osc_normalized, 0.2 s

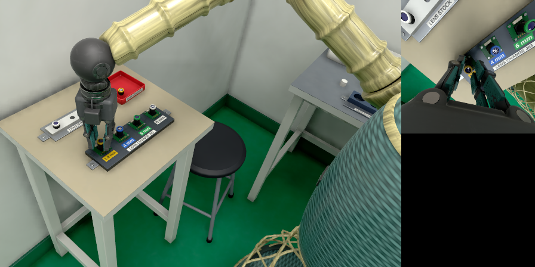R 693 267 855, 0 0 -100, -82 -57 0, 24. Base. Camera 230 625 1480, 33 -63 -71, -80 -59 15

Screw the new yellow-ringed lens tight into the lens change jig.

[0.002, 0.000, 0.002, 0.000, -0.001, 0.620, 0.56, 0.000, 0.000, 0.000]
